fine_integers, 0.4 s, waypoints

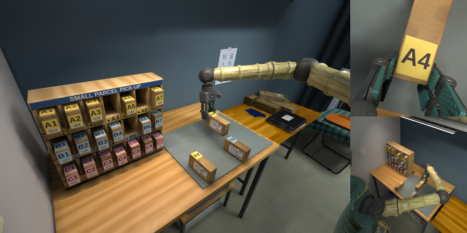R 751 -383 148, -24 7 -97, 28 96 0, 42. Base. Camera 393 433 649, 51 -69 -51, -79 -61 4
75065,-38286,14776,-4140,-28562,-489,4224,0,0,0

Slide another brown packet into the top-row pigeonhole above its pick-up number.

75287,-31589,19388,-9460,-27146,-1313,3837,-11,0,0
